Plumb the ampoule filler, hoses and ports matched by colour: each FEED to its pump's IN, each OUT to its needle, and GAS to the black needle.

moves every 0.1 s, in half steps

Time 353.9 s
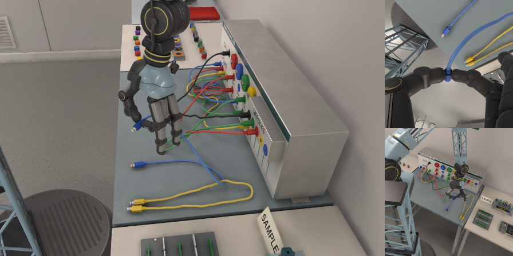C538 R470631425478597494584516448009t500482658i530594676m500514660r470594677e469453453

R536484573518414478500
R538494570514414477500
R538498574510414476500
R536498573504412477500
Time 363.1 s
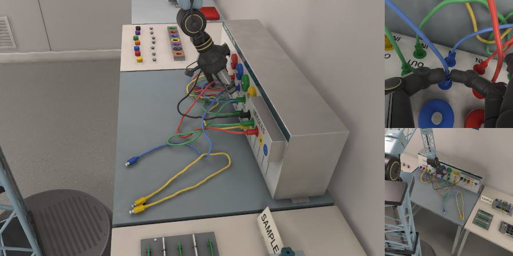C538 R535655505550587498474517595009t500481657i530609669m500513659r470611668e476483516

Rt500491501i500516489m500513501r500516489
Rt500494501i500511492r500510492
Rt500497500i500508494r500505496
hold
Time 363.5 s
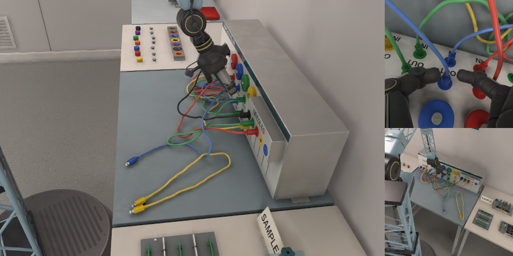C538 R535655505550587498474517595026t500474657i530625657m500524660r470624657e476483515

hold
hold
R496492501
R488478500
R474456493
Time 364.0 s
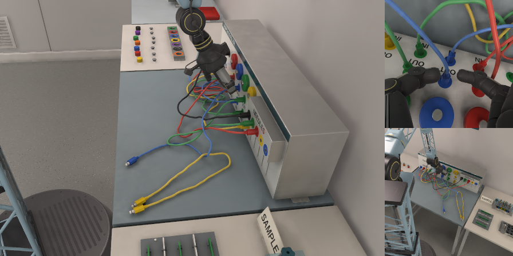C538 R533653505550587498474517595027t500474657i530625657m500524660r470625657e475480516

R461430479e480428481
R452414462502506502500e477410462
R446412441507518507500e476400435
R441424424514534512500e478406415
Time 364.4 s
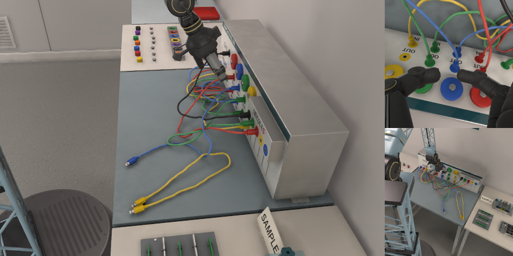C538 R523636497548587497480514597027t500474657i530625657m500524660r470625657e470462508

R437450404519550515500e487428399
R435478390519560517500e498454391
R438500386520568519500e506476391
R440514385518576521500e508492403
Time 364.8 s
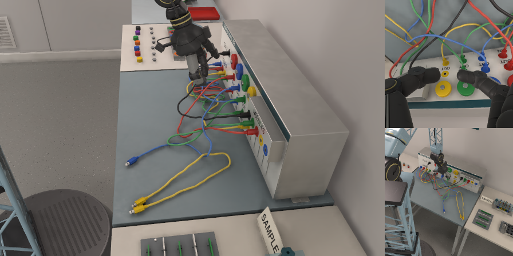C538 R509630474536593492522500598027t500474657i530625657m500524660r470625657e469451485

R438520386516582519500
R440520385512586518500
R440518387507590517500
R441518389503592516500
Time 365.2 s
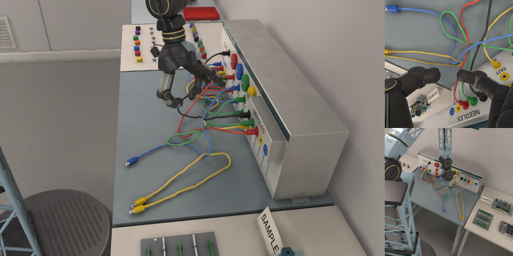C538 R495634449515598485577498564027t500474657i530625657m500524660r470625657e471452471

R441518391496592513500
R443518391492590512500
R443520389485590509500
R442520389481586508500e537588578
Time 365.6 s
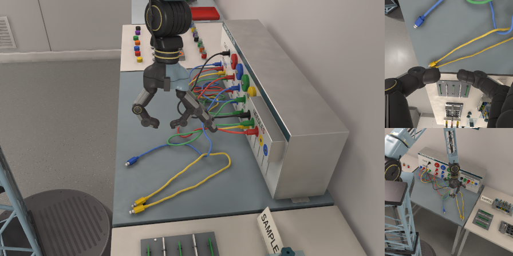C538 R482638425493597477600507499027t500474657i530625657m500524660r470625657e476461476

R446524394479580506500e539604576
R449530400476574504500e538616560
R452544405474564503500e535616526
R455558413474558501500e531610494
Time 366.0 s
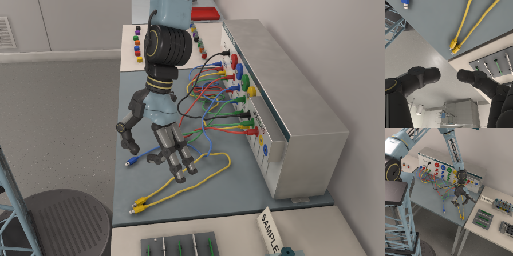C538 R470645402475593471583505444027t500474657i530625657m500524660r470625657e484484485

R459570420474552501500e527608471
R462580430476544500500e522606455
R470570447482532499500e514590467
R479550463487520498500
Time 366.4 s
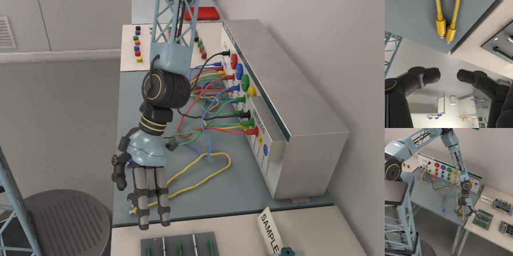C538 R461661387464587467558494419027t500474657i530625657m500524660r470625657e489506477

R490526481494510499500
R497508494
hold
hold
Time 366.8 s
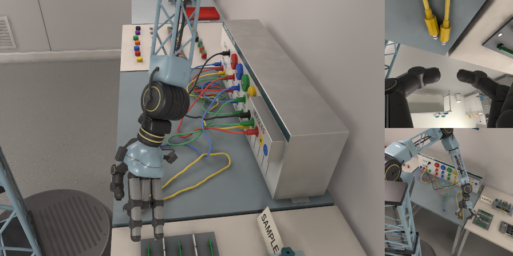C538 R460664384462586467554492417027t500474657i530625657m500524660r470625657e489511476

R494510499505498493500
R487520496510498486500
R484522491511498484500
R486520492509496484500
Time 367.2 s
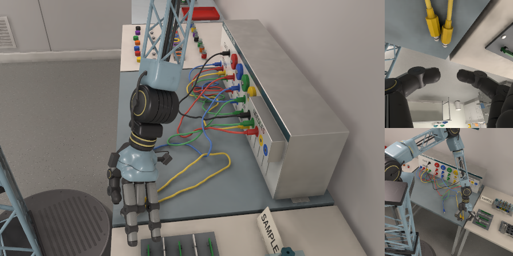C538 R458667384468590470555492417027t500474657i530625657m500524660r470625657e488504460

R487518496510496486500
R487516498510498486500
R491518496510498486500
R493520497510498486500
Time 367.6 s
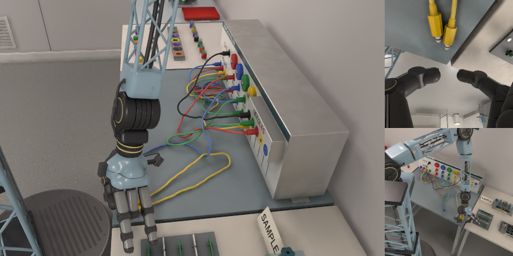C538 R456672383480595476556491418027t500474657i530625657m500524660r470625657e482497434

R494520499510498486500
R496520499512498486500
R500522500512498486500
R507520503510496486500
